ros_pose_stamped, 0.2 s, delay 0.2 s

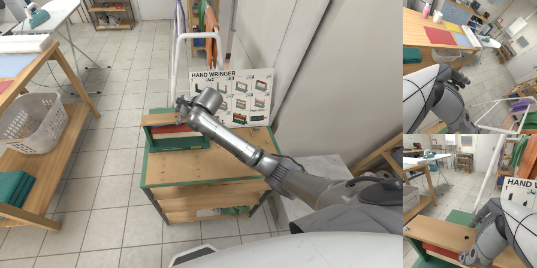R 670 -79 197, 11 51 -86, 98 -21 0, 33, tips 13 16 134, 16 82 135, 7 48 68, -11 46 60. L 591 240 643, 61 -69 -39, -58 -72 37, 104, tips 9 10 133, 25 -112 135, 6 -113 135, -11 -113 131. Base. Head -17 52. Camera 128 -20 755, 59 -18 -79, -29 -96 0
right_pose: {position: {x: 0.6703, y: -0.0790, z: 0.1970}, orientation: {x: -0.750, y: -0.605, z: -0.208, w: 0.169}}
right_gripper: {position: 0.0330}
right_thumb: {thumb_x: 0.0129, thumb_y: 0.0159, thumb_z: 0.1340}
right_index: {index_x: 0.0161, index_y: 0.0818, index_z: 0.1353}
right_middle: {middle_x: 0.0065, middle_y: 0.0484, middle_z: 0.0681}
right_ring: {ring_x: -0.0108, ring_y: 0.0461, ring_z: 0.0599}
left_pose: {position: {x: 0.5909, y: 0.2397, z: 0.6434}, orientation: {x: 0.814, y: -0.180, z: 0.445, w: 0.326}}
left_gripper: {position: 0.1037}
left_thumb: {thumb_x: 0.0088, thumb_y: 0.0099, thumb_z: 0.1331}
left_index: {index_x: 0.0249, index_y: -0.1125, index_z: 0.1348}
left_middle: {middle_x: 0.0065, middle_y: -0.1125, middle_z: 0.1353}
left_ring: {ring_x: -0.0114, ring_y: -0.1133, ring_z: 0.1313}
base: {forward: 0.0000, left: 0.0000, turn_left: 0.000}
head: {pan: -0.299, tilt: 0.902}

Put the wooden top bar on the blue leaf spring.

right_pose: {position: {x: 0.6700, y: -0.0795, z: 0.1910}, orientation: {x: -0.747, y: -0.603, z: -0.217, w: 0.176}}
right_gripper: {position: 0.0178}
right_thumb: {thumb_x: 0.0099, thumb_y: 0.0439, thumb_z: 0.1280}
right_index: {index_x: 0.0193, index_y: 0.0549, index_z: 0.1284}
right_middle: {middle_x: 0.0065, middle_y: 0.0485, middle_z: 0.0681}
right_ring: {ring_x: -0.0108, ring_y: 0.0459, ring_z: 0.0603}
left_pose: {position: {x: 0.5907, y: 0.2393, z: 0.6435}, orientation: {x: 0.814, y: -0.180, z: 0.446, w: 0.325}}
